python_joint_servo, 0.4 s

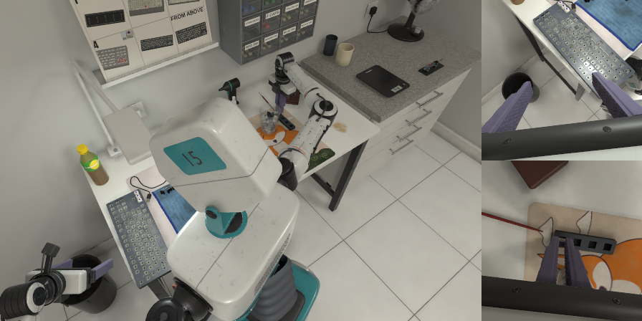R joints 71 92 -65 62 -92 96 80, 308 -719 44, 0 0 -100, -94 35 0, 11. L joints 85 91 -59 130 115 -76 -12, 368 256 172, 33 -47 -82, -82 -57 0, 104. Torso joints 195. Base. Camera -165 268 1021, 36 -51 -78, -82 -57 -1
right.servo_j([1.240, 1.606, -1.132, 1.080, -1.611, 1.670, 1.402])
right.gripper.move(0.011)
left.servo_j([1.481, 1.585, -1.024, 2.267, 2.012, -1.319, -0.216])
left.gripper.move(0.104)
torso.move(0.195)
base.move(0.000, 0.000, 0.000)

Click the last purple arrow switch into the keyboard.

right.servo_j([1.324, 1.799, -1.179, 1.285, -1.558, 1.735, 1.232])
right.gripper.move(0.000)
left.servo_j([1.479, 1.586, -1.026, 2.267, 2.011, -1.316, -0.218])
